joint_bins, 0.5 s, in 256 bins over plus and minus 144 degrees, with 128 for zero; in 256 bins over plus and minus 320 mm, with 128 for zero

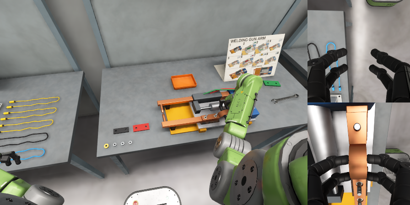R joints 36 12 33 61 131 134 -86, 469 -483 91, 0 0 -100, -100 -1 0, 24, tips 18 -21 129, 18 19 128, -18 19 128, -18 -20 129. L joints 57 -19 79 54 63 -151 6, 303 533 184, 0 0 -100, -100 0 0, 45, tips 18 31 147, 18 -30 147, -18 -30 147, -18 30 147. Torso joints 803. Base. Head -9 54. Camera 105 -12 807, 57 -9 -81, -15 -99 0

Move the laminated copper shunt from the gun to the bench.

128 127 133 127 123 135 123 18 128 128 128 128 128 129 128 128 128 128 128 128 128 128 128 128 128 128 128 92 128 128 128 128 128 128 128 128 128 128 128 128 128 128 128 128 128 128
